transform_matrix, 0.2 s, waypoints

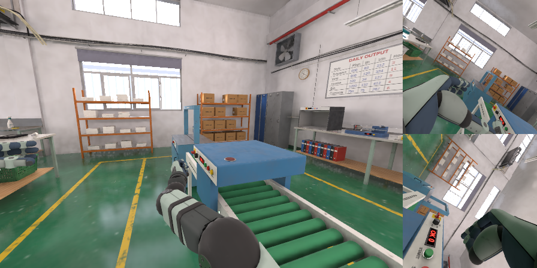R 771 -146 1009, 64 -76 -10, 73 56 39, 0, tips 18 37 68, 14 40 105, 5 36 63, -8 34 55. L 480 201 1188, 49 -87 -4, -87 -49 -8, 81, tips 13 10 103, 18 -89 104, 3 -89 105, -11 -90 102. Camera 143 -25 1268, 94 -28 -17, -29 -96 0
right matrix: 0.240 0.729 0.641 0.771 0.322 0.563 -0.761 -0.146 -0.916 0.389 -0.099 1.009; gripper: 0.000; thumb: 0.018 0.037 0.068; index: 0.014 0.040 0.105; middle: 0.005 0.036 0.063; ring: -0.008 0.034 0.055
left matrix: -0.052 -0.870 0.491 0.480 -0.076 -0.487 -0.870 0.201 0.996 -0.082 -0.041 1.188; gripper: 0.081; thumb: 0.013 0.010 0.103; index: 0.018 -0.089 0.104; middle: 0.003 -0.089 0.105; ring: -0.011 -0.090 0.102

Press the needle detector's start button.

right matrix: 0.240 0.730 0.641 0.771 0.322 0.563 -0.761 -0.147 -0.916 0.388 -0.100 1.008; thumb: 0.017 0.035 0.079; index: 0.014 0.051 0.107; middle: 0.005 0.037 0.070; ring: -0.008 0.033 0.059
left matrix: -0.052 -0.869 0.491 0.481 -0.077 -0.487 -0.870 0.201 0.996 -0.084 -0.042 1.188
